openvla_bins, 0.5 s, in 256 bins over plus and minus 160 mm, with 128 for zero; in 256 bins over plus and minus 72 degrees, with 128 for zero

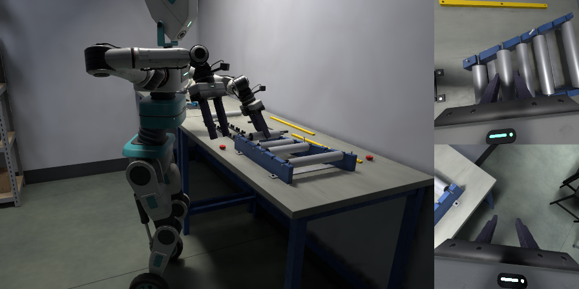R 8 -34 1062, 27 96 -1, -63 17 -76, 52. L 217 -41 1501, 44 87 23, 40 4 -92, 37. Base. Camera 523, 1 -95 -32

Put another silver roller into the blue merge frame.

128 128 128 128 128 128 104 127 146 134 128 127 128 54 128 128 128
